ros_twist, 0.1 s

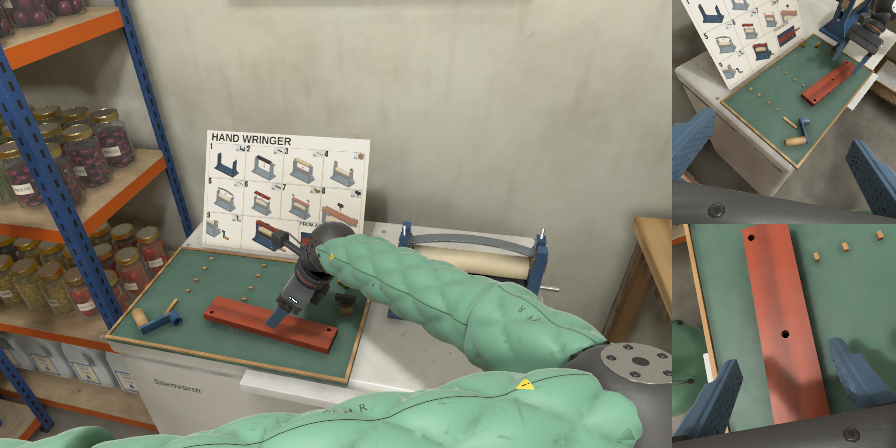R 588 -492 82, 24 51 -82, 90 -44 -1, 73. L 693 -11 383, 18 -79 -59, -98 -19 -4, 110. Base. Camera -76 -567 735, 82 -5 -58, -10 -99 -6

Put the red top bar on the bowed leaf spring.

right_twist: {linear: {x: 0.029, y: 0.054, z: -0.090}, angular: {x: 0.01, y: -0.08, z: -0.09}}
right_gripper: {position: 0.073}
left_twist: {linear: {x: 0.000, y: 0.000, z: 0.000}, angular: {x: 0.00, y: 0.00, z: 0.00}}
left_gripper: {position: 0.110}
cmd_vel: {linear: {x: 0.000, y: 0.000}, angular: {z: 0.00}}
